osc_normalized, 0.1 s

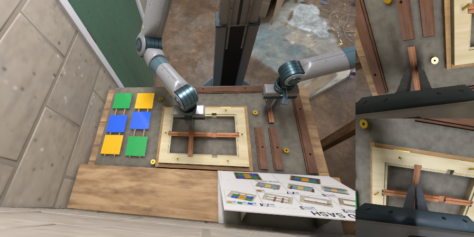R 514 -236 60, -1 0 -100, 0 100 0, 5. L 404 138 38, 0 0 -100, 0 -100 0, 21. Base. Camera 880 -162 881, -44 -15 -89, -8 99 -13

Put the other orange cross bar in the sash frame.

[-0.003, 0.004, -0.003, -0.005, -0.006, -0.002, 0.74, -0.002, 0.002, 0.035, 0.000, 0.000, 0.000, 1.00, 0.000, 0.000, 0.000]
